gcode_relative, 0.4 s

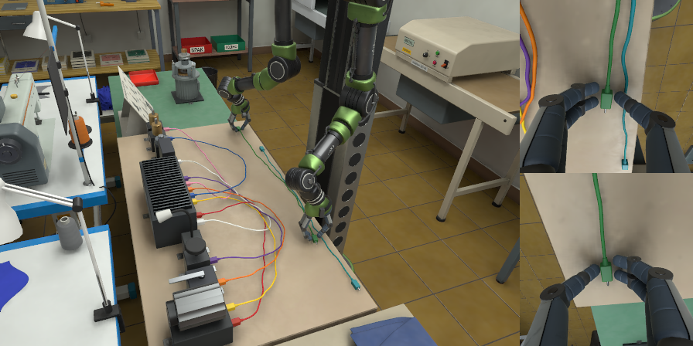R 104 -451 818, 1 -8 -100, 99 -16 2, 18, tips 0 -17 146, 12 17 147, -12 18 146. L 225 329 819, 5 7 -100, -94 34 -2, 20, tips 0 20 145, 12 -18 146, -12 -18 146. Base. Camera 915 1071 1768, -43 -69 -58, -86 50 4

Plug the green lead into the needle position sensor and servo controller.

T1 G91 G1 X0.0 Y0.6 Z-0.7 A0.0 B0.0 C0.0 S0.0
T1 M100 (thumb) 0.0 1.8 -0.4
T1 M100 (index) 0.0 -4.5 0.0
T1 M100 (middle) 0.0 0.1 -0.2
T2 G91 G1 X-0.8 Y0.2 Z-1.3 A0.0 B0.0 C0.0 S8.3
T2 M100 (thumb) 0.0 -4.7 -0.1
T2 M100 (index) 0.0 3.8 0.0
T2 M100 (middle) 0.0 5.2 0.0
